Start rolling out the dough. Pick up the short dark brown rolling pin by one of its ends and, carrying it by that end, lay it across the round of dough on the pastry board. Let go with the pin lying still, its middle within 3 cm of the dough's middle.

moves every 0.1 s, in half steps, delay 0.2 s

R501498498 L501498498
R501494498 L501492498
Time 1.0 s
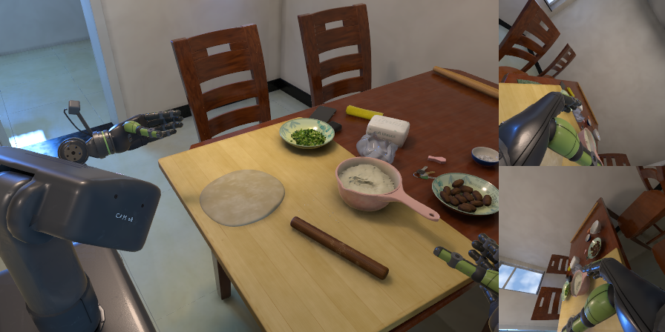C536 R579619356454493589583531546096t515488623i521606624m504606625r487607622l472604602e541671265 L448620461597485480478489403096t515512623i521394624m504394625r487393622l472396602e408691408

R501480498e500482500 L499480497e500482500
R498464499e500464500 L498462499e500464500
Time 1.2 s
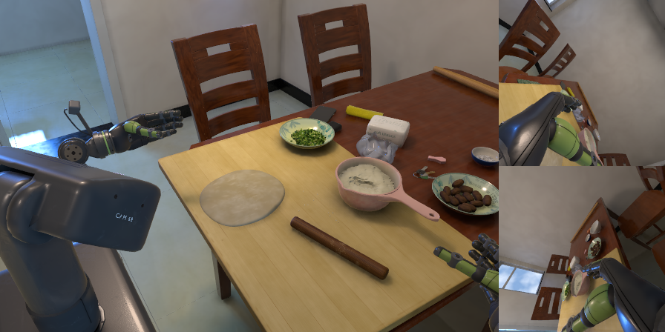C536 R579619356454493589583531546096t515488623i521606624m504606625r487607622l472604602e542671265 L448620461597485480478488403096t515512623i521394624m504394625r487393622l472396602e408691408

R499450497e502454501 L501450498e499454502
R501450498e504454502 L501448498e498454505
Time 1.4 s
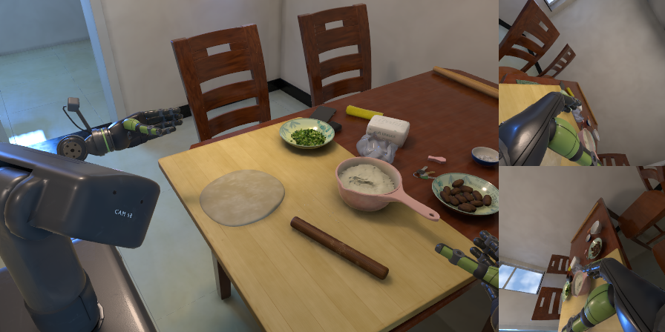C536 R579615356454492589583531546096t515488623i521606624m504606625r487607622l472604602e542667265 L447616461597485480478489403096t515512623i521394624m504394625r487393622l472396602e408687409

R501452498e502456501 L501452498e498456504
R498458499e500458500 L498458499e500458500
